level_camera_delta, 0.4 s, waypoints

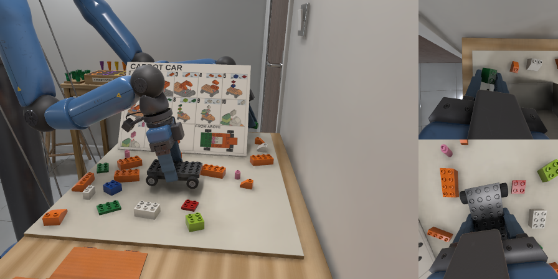R -82 338 666, 24 97 -2, -10 0 -99, 63. L 163 335 1052, 46 88 -13, -28 0 -96, 31. Base. Camera 396, 1 36 93, 100 -1 0

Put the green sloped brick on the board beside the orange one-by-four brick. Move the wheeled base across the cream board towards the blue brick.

R500521500499500500490 L500500500500500500469 B500500500
